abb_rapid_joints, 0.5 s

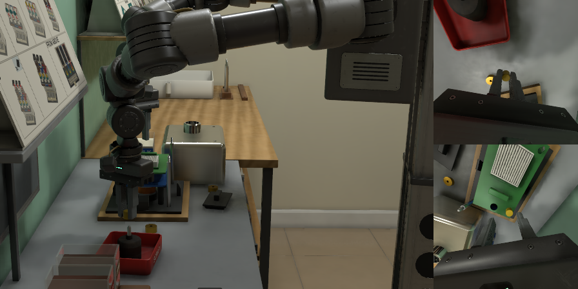R joints 96 -2 -122 64 -63 19 19, 605 -56 911, 0 0 -100, 64 77 0, 46. L joints 83 25 -112 85 -65 -5 42, 540 219 815, 0 0 -100, 95 -31 0, 16. Torso joints 775. Base. Camera 101 1509 1333, 18 -95 -26, -98 -19 2
T_ROB_R: MoveAbsJ [95.9,-2.3,-122.0,63.6,-62.8,19.0,18.6], vmax, fine, tool0;
T_ROB_R: g_MoveTo 45.7;
T_ROB_L: MoveAbsJ [82.5,24.6,-111.7,84.8,-64.8,-4.6,42.3], vmax, fine, tool0;
T_ROB_L: g_MoveTo 15.7;
Set_torso [775.0];
Set_base [0.0,0.0,0.0];

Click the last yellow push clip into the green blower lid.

T_ROB_R: MoveAbsJ [103.1,14.5,-125.0,88.7,-58.6,13.4,-0.4], vmax, fine, tool0;
T_ROB_R: g_MoveTo 68.8;
T_ROB_L: MoveAbsJ [92.4,11.6,-111.0,80.0,-70.1,5.8,48.3], vmax, fine, tool0;
T_ROB_L: g_MoveTo 7.9;
Set_torso [775.9];
